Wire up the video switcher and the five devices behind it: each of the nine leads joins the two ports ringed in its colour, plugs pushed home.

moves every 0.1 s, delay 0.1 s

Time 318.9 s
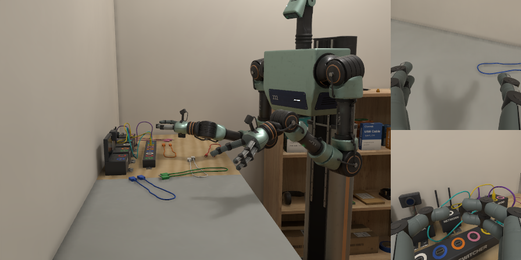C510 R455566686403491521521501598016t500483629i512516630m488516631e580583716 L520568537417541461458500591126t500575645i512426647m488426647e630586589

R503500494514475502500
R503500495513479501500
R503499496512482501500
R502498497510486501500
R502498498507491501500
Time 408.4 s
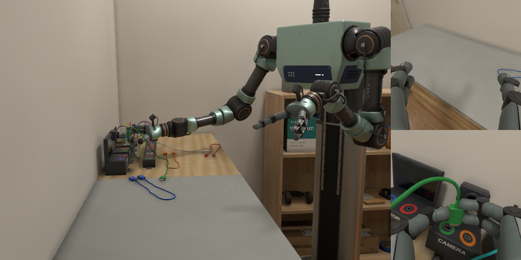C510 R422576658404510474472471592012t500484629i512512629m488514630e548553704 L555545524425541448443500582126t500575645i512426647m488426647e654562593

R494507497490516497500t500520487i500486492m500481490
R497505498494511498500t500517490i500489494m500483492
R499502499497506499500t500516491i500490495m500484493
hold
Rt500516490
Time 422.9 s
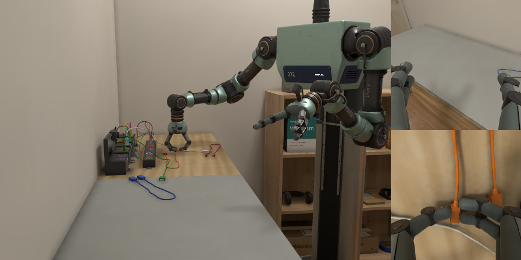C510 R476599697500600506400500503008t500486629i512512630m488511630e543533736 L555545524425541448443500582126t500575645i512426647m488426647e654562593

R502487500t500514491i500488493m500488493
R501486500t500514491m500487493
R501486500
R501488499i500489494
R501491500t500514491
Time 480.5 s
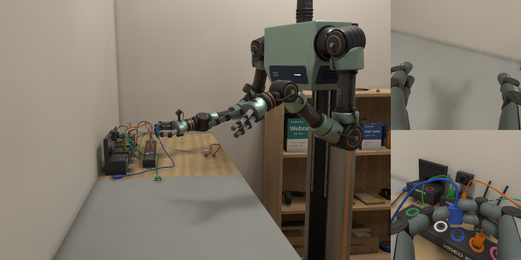C510 R451575677407511466464481591011t500484629i512510629m488515631e574551733 L519545537417541462458500591126t500575645i512426647m488426647e628562587

R484519502492525499500t500519488i500487493m500481490
R486517498495521498500t500517489i500489493m500483491
R490513497497515498500i500488493
R494509498499510499500t500516490i500489494m500484492
hold
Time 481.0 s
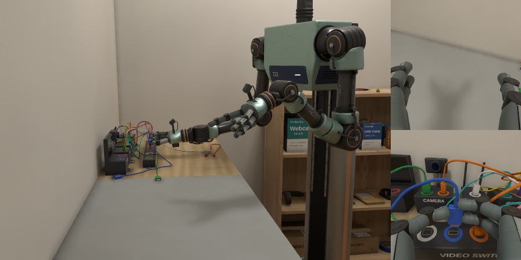C510 R444584678401511497496490599011t500484630i512510630m488515631e573560711 L519545537417541462458500591126t500575645i512426647m488426647e628562587

hold
hold
R501499500
hold
R501503500501501503500
R502508499502503506500
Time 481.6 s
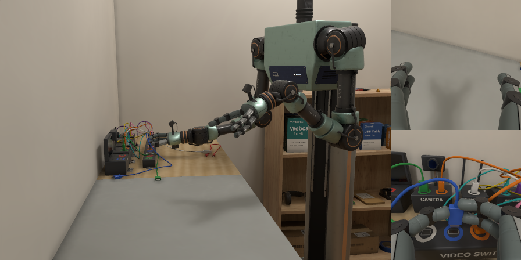C510 R444585678400510499498489599011t500484630i512510630m488515631e573561710 L519545537417541462458500591126t500575645i512426647m488426647e629562587

R502508499502502506500
R502506499t500518488i500488493m500482490
R500503500t500516490i500489494m500484492
R499502500
R499502500
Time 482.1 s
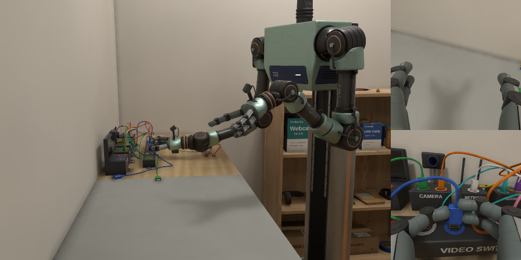C510 R444587677400504501500487599011t500484630i512510630m488515632e572561706 L519545537417541462458500591126t500575645i512426647m488426647e628562587

R500503500t500518488i500488493m500482490
R500503501t500520486i500486491m500480489
Rt500522484i500484490m500479487
hold
Rm500479488
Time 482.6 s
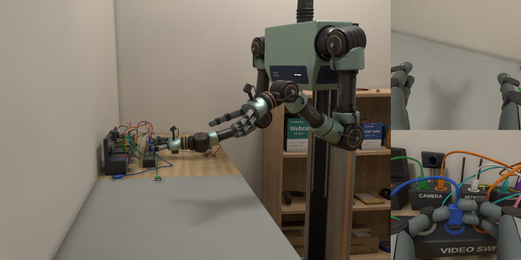C510 R444588677400504501500487599011t500484630i512510630m488514631e572561706 L519545536417541462458500591126t500575645i512426647m488426647e628562587

hold
R501504501
R501505500
R500507500
R500508500
R501510501
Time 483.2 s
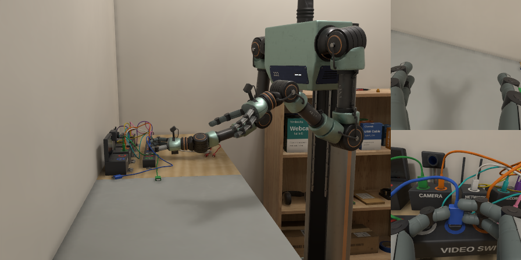C510 R444588677400503501501487599011t500485630i512510630m488515631e571561705 L519544537417541462458500591126t500575645i512426647m488426647e628562587

R501511501
R501512501
R501513501
R501513501
hold
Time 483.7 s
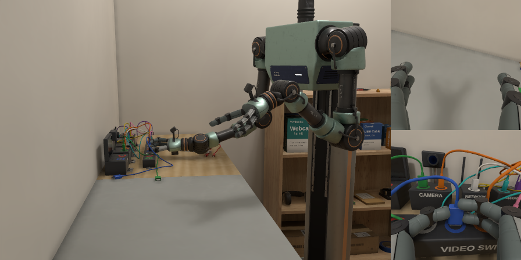C510 R444589677400503501501487599011t500485630i512510630m488515631e571561705 L520544537417541462458500591126t500575645i512426647m488426647e629562587

hold
R501514500
R501516500
hold
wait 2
R501506500
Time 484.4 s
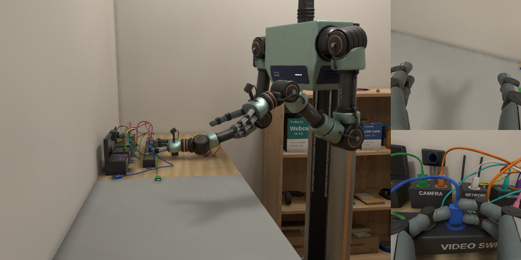C510 R444590677400503501501487599011t500485630i512511630m488515632e571561705 L520544537417541462458500591126t500575645i512426647m488426647e628562587

R501501500
R500498500
R500497500
hold
hold
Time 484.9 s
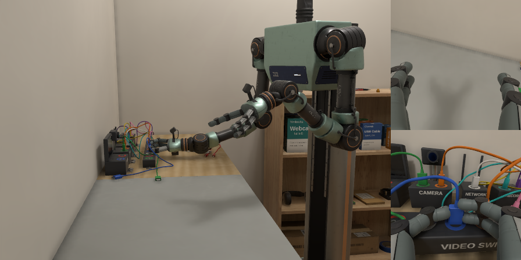C510 R444590677400505501500487599011t500485630i512510630m488515632e572561706 L519545537417541462458500591126t500575645i512426647m488426647e628562587

R500498500
Rt500515489i500490494m500485491
R501499500t500503497i500502499m500497496
R502499500t500494501i500510501m500506499
R505498500t500492501i500511501m500507499
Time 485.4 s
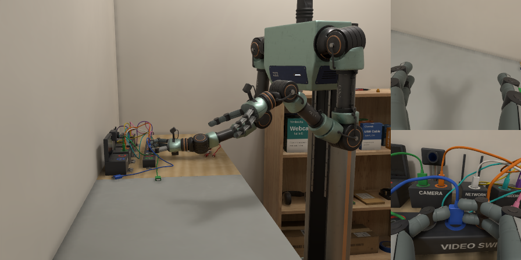C510 R444590677400504501500487599013t500484629i512512630m488516631e572561706 L519545537417541462458500591126t500575645i512426647m488426647e628562587

R510497500t500492501i500511501m500506499
R517495500t500496500i500506501m500503500
R520492500t500500499i500501500
R515492502499495500500m500499500
R509493503498490499500
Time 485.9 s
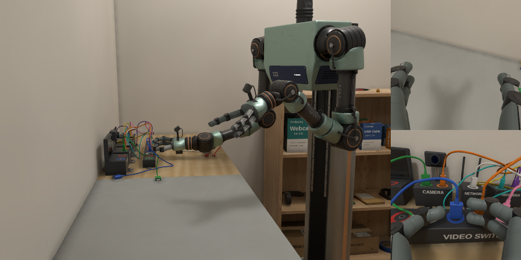C510 R450587677400505500499487599029t500477630i512523631m488522631e579561709 L519545537417541462458500591126t500575645i512426647m488426647e629562587

R507493505499484498500
R508491506499480496500
R511489506499477493500
R513487504500475491500
R513488502502475489500
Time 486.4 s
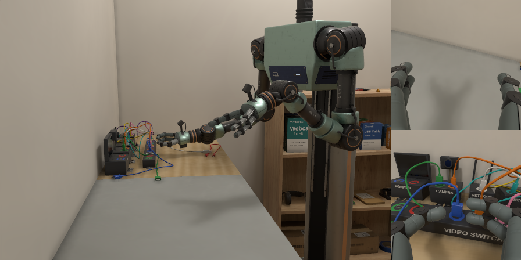C510 R455583679406512467466491594027t500477629i512522631m488521630e577550735 L519545537417541462458500591126t500575645i512426647m488426647e628562587

R512489500503477486500
R512489499505479484500
R511490499506481483500
R512490498509482480500
R514490498511484477500
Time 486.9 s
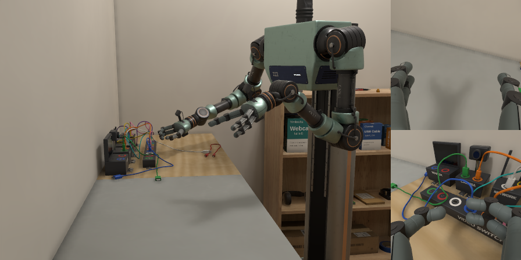C510 R462579678433539437431500573027t500478629i512522631m488521630e561526758 L519545537417541462458500591126t500575645i512426647m488426647e628562587

R517489500513487474500
R521489502515490472500
R527490506517495470500
R532493510518501469500
R536496515519507470500
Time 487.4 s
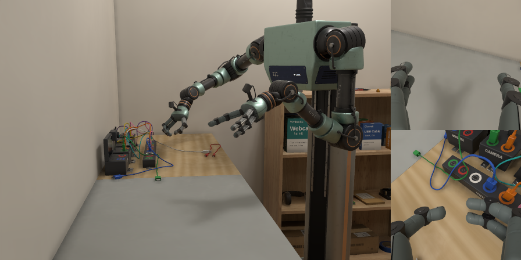C510 R473576680474578444424519562027t500478629i512522631m488521630e544504763 L519545537417541462458500591126t500575645i512426647m488426647e629562587

R539498519519511473500
R541501521520516475500
R541504521520520477500
R539510518518524482500
R537515516517527485500
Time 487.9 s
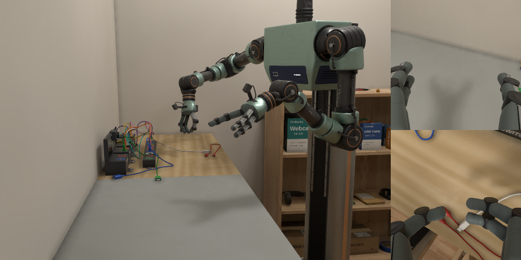C510 R493578691504597477456522587027t500478629i512522631m488521630e544507762 L519545537417541462458500591126t500575645i512426647m488426647e629562587

R534522514515530489500
R530526512513531492500
R524527509510528495500
R517525506507524498500
R511520503505518500500
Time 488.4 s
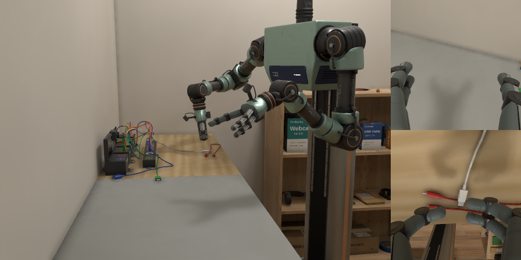C510 R508590698513599495509504600027t500478629i512522631m488521630e555523759 L519545537417541462458500591126t500575645i512426647m488426647e628562587

R507514502503512501500
R504508501502507501500
hold
hold
R500499499
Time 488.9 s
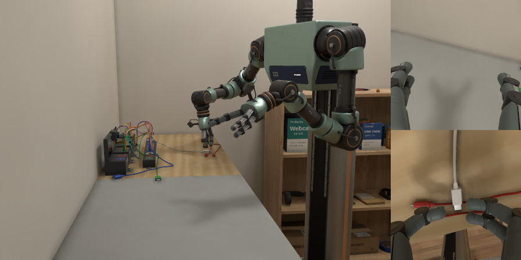C510 R511596699512599497524500597027t500478629i512522631m488521630e559527757 L519545537417541462458500591126t500575645i512426647m488426647e628562587

hold
R501499500
hold
R501500500
R496505502500498500500t500502499i500498499m500498499
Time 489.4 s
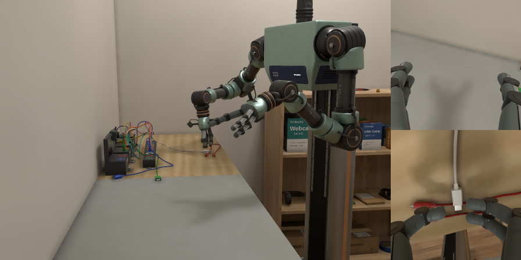C510 R510596698512599497524500597027t500478629i512522631m488521630e559528756 L519545537417541462458500591126t500575645i512426647m488426647e628562587

R491511504500496500500t500501500i500499500m500499500
R493514503500496500500t500502499i500498499m500498499
R498513501t500500501i500500501m500500501
R501509500
R502506500
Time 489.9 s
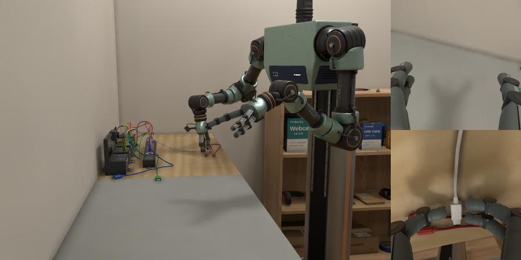C510 R508602700512599497520500598024t500479629i512521631m488520630e561535751 L519545537417541462458500591126t500575645i512426647m488426647e628562587

R501503500
R501502500
hold
Ri500500501
hold
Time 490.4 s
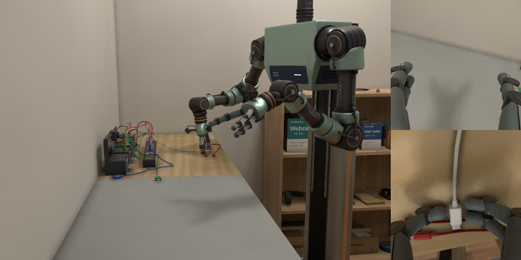C510 R508603700512599498520500598025t500479630i512520630m488520631e562536751 L519545537417541462458500591126t500575645i512426647m488426647e628562587

hold
Rt500505500i500496501m500495500
hold
Ri500496501m500495500
Rt500503500i500496501m500494500
Ri500496501m500495500
Rt500503500i500496501m500494499
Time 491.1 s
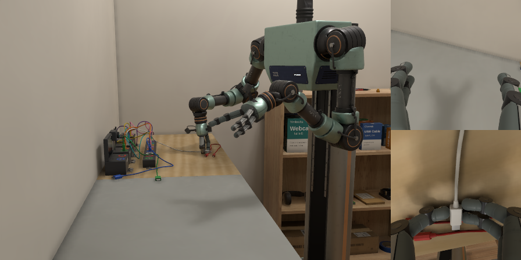C510 R508604700512599498520500598013t500484630i512514629m488514631e562536751 L519545537417541462458500591126t500575645i512426647m488426647e628562587

Rt500498500i500496501m500500499
Rt500500499i500501501m500498499
Rt500502498i500500499m500497498
Rt500505498i500499500m500495498
R501499499i500499500m500496498
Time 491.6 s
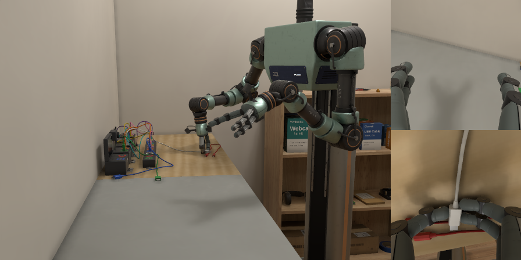C510 R508604700512599498520500598012t500484629i512513629m488512631e562536751 L519545537417541462458500591126t500575645i512426647m488426647e628562587

R501496499i500498500
R501492500
R501489500t500504498i500497499m500496498
R502490500t500503499i500498500m500496499
R502494500i500499500m500497499
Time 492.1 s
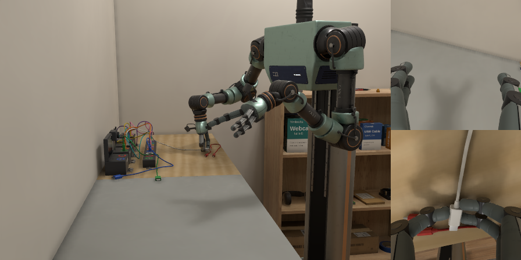C510 R508600700512599498520500598011t500485629i512513629m488512631e560533753 L519545537417541462458500591126t500575645i512426647m488426647e628562587

hold
hold
R500496499499496500500
R500493499499490501500
R501490499499483502500
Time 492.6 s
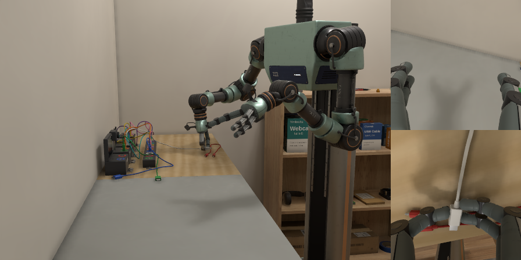C510 R507599700512599497513501599011t500484629i512513630m488512631e559531754 L519545537417541462458500591126t500575645i512426647m488426647e628562587

R502488500499478502500
R502487500498472503500
R501487500498468503500
R501487500498466503500
R502488500499467503500
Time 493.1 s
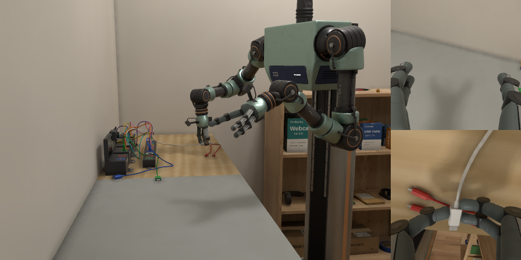C510 R507593700508600500463503593011t500485629i512513630m488512631e556524758 L519545537417541462458500591126t500575645i512426647m488426647e628562587

R502490500499466503500
R502491500499466503500
R501492500499466502500
R501493499499467502500
R501495499499471502500
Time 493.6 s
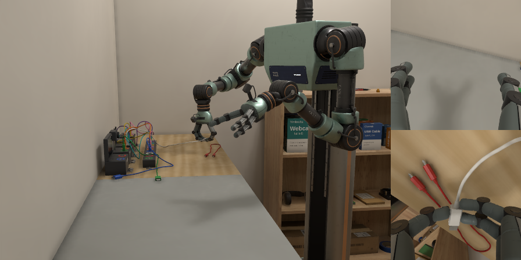C510 R507589700503600501416502554011t500485629i512513630m488512631e552516762 L519545537417541462458500591126t500575645i512426647m488426647e628562587

R502496500500476501500
R502497500500483501500
R501498500499488501500
R501499500499494500500
hold
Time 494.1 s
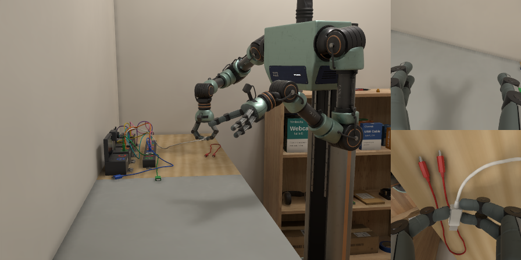C510 R508588700501600501404501528011t500485629i512513630m488512631e550510763 L519545537417541462458500591126t500575645i512426647m488426647e628562587

Ri500498499
hold
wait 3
R502499499
hold
hold
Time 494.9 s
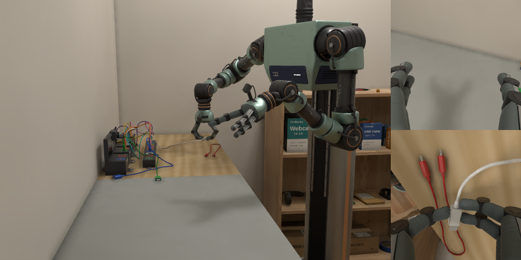C510 R508588700501600501404501528011t500485629i512513630m488512631e551511763 L519545537417541462458500591126t500575645i512426647m488426647e628562587

hold
R501496500e501501499 L501497500
R501490500e501494499 L501490500e500491500
R501482500500499501500e501485500 L502482500e500483500
R501478500e501480500 L502479499e501479500
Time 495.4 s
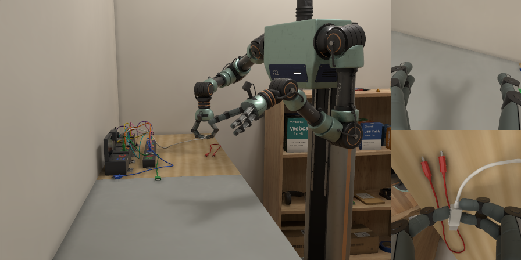C510 R508584700501600501404501528011t500485629i512513630m488512631e551508763 L519541537417541462458500591126t500575645i512426647m488426647e628559587

R502480500e501483499 L502481499e501481500
R502488500e501491499 L502489499e500489500
Re499498500
hold
R501499500500500500500 L501499500
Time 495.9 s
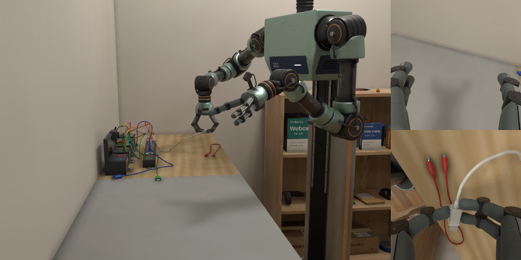C510 R508579700501600501404500527011t500485629i512513630m488512631e551503763 L519536537417541462458500591126t500575645i512426647m488426647e629553587

hold
Rt500502499i500497498m500497499
R502497499501497500500t500501500i500499500m500499500
R502495499502492500500t500499500i500501500m500501500
R502493498502486501500t500498500i500502500m500502500
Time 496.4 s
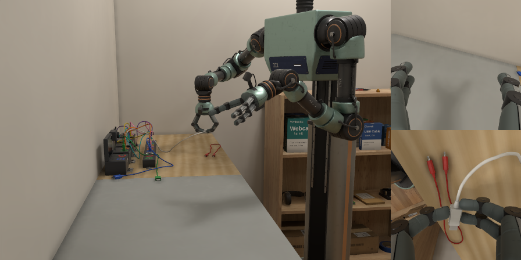C510 R508579700501600502403500522012t500484630i512513630m488513631e551504763 L519536537417541462458500591126t500575645i512426647m488426647e629553587

R502491499503480501500t500497500i500503500m500503500
R504491499504474501500t500496500i500504500m500504500
R505492498504469501500t500496500i500505501m500507500
R505496498504466502500i500505501
R505499498504465501500m500504499
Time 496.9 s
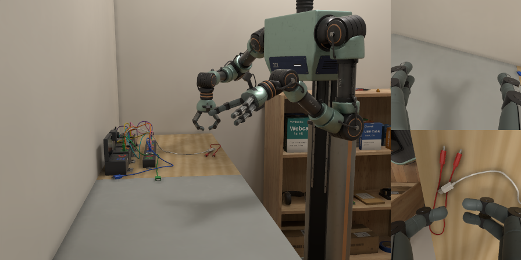C510 R509575699496600508403498474023t500479630i512518630m488519631e553508761 L519536537417541462458500591126t500575645i512426647m488426647e629553587

R506504499503465500500m500501499
R506509499503464500500
R506517499502465500500
R506525499501465500500
R505530499501469500500
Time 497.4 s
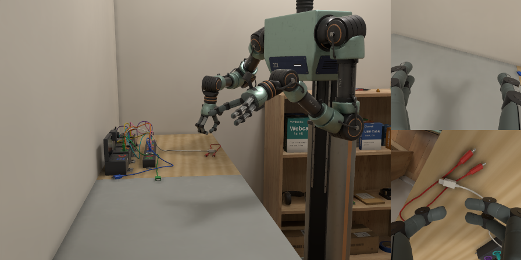C510 R511583699491599508438500422025t500478630i512520631m488520631e564518758 L519536537417541462458500591126t500575645i512426647m488426647e629553587

R503530499500475500500
R502527499500482500500
R502522500500488501500
R502513500500494501500
R502505500500497500500
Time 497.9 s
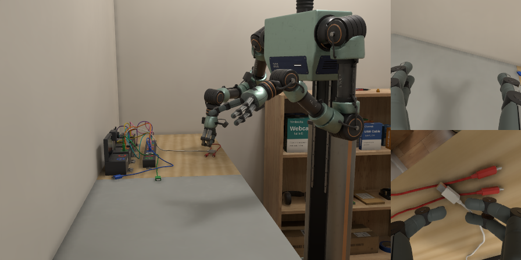C510 R512596698489599505463500407025t500478630i512520631m488520631e575528751 L519536537417541462458500591126t500575645i512426647m488426647e629553587

R501500500
hold
hold
hold
R501492500500505500500
R501486500500511501500
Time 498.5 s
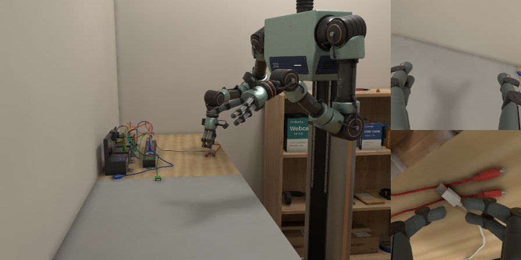C510 R512595698489599505462501408025t500478630i512520631m488520631e575528751 L519536537417541462458500591126t500575645i512426647m488426647e629553587

R502480500501518501500
R503476500501524501500
R502474500501529501500
R503476500500533501500
R504479500500536501500
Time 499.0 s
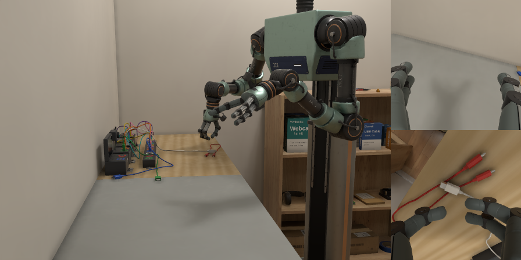C510 R513584699491599511426500433025t500478630i512520631m488520631e568523755 L519536537417541462458500591126t500575645i512426647m488426647e629553587

R504483501500537502500
R504488501500536502500
R504491501500536502500
R504496501499537501500
R504500501499536501500
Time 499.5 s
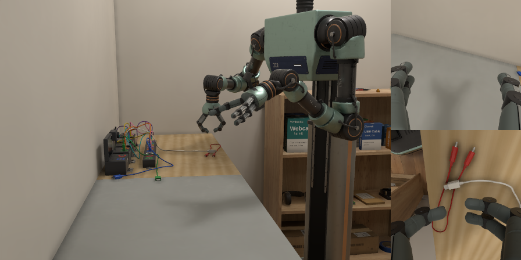C510 R515578699497599514400498493025t500478630i512520631m488520631e563522755 L519536537417541462458500591126t500575645i512426647m488426647e629553587

R503503501499536501500
R503506501500536501500
R504510501500536500500
R504514500499536500500
R503519501498535500500
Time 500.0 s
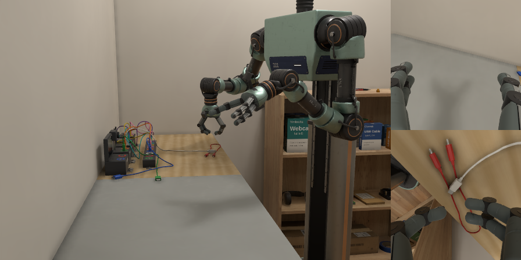C510 R516582700505599513417497555025t500478630i512520631m488520631e565525753 L519536537417541462458500591126t500575645i512426647m488426647e629553587

R502523501498535500500
R502523501499531500500 L501499500
R502522500499526500500
R502517500499519500500
R501511500499512500500
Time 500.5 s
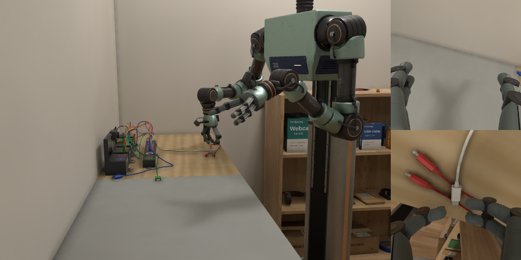C510 R517594700511599506455499589025t500478630i512520631m488520631e569529750 L519536537417541462458500591126t500575645i512426647m488426647e629553587

R501506500499507500500
hold
hold
hold
R495506498500499501500
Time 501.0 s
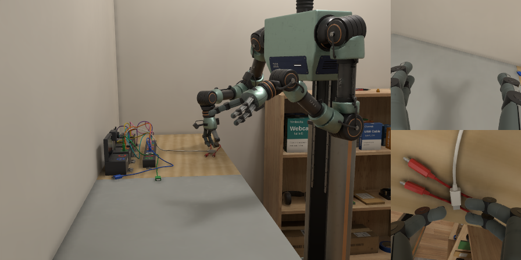C510 R517596700511599505460500592025t500478630i512520631m488520631e569529750 L519536537417541462458500591126t500575645i512426647m488426647e629553587

R490513496500498501500
R493514496
R498511498
R501509500501500500500
R501507500
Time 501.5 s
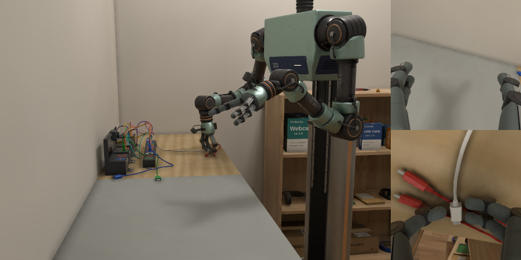C510 R514602699511599505459500591025t500478630i512520631m488520631e572536742 L519536537417541462458500591126t500575645i512426647m488426647e628553588

R501503500
R501501500
hold
hold
hold
